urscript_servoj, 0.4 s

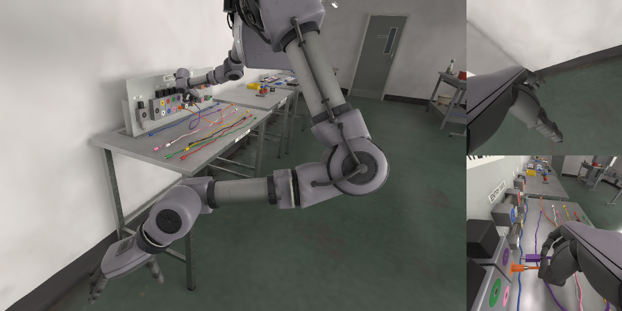R joints -4 50 67 12 -77 144, 308 -784 144, 32 -30 -90, -77 -63 -7, 0, tips 14 35 109, 21 52 110, 5 45 63, -12 42 56, -28 40 51. L joints -33 29 112 15 -41 16, 311 392 64, 0 0 -100, -100 0 0, 96, tips 15 12 123, 26 -105 124, 5 -106 125, -16 -106 122, -40 -102 103. Torso joints 643. Base. Camera 143 750 542, -8 -89 -45, -100 6 5
servoj([-0.0694, 0.8766, 1.1727, 0.2055, -1.3358, 2.5111]) # right
rq_move(255) # right
set_thumb([0.014, 0.035, 0.109]) # right
set_index([0.021, 0.052, 0.110]) # right
set_middle([0.005, 0.045, 0.063]) # right
set_ring([-0.012, 0.042, 0.056]) # right
set_little([-0.028, 0.040, 0.051]) # right
servoj([-0.5782, 0.5033, 1.9566, 0.2531, -0.7072, 0.2839]) # left
rq_move(0) # left
set_thumb([0.015, 0.012, 0.123]) # left
set_index([0.026, -0.105, 0.124]) # left
set_middle([0.005, -0.106, 0.125]) # left
set_ring([-0.016, -0.106, 0.122]) # left
set_little([-0.040, -0.102, 0.103]) # left
set_torso([0.643])
set_base([0.000, 0.000, 0.0000])

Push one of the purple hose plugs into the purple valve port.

servoj([0.0722, 0.8397, 1.0493, 0.1454, -1.3198, 2.4246]) # right
set_thumb([0.016, 0.042, 0.106]) # right
set_index([0.021, 0.045, 0.106]) # right
set_middle([0.005, 0.045, 0.062]) # right
set_ring([-0.012, 0.043, 0.056]) # right
set_little([-0.028, 0.040, 0.050]) # right
set_base([0.000, 0.000, 0.0001])
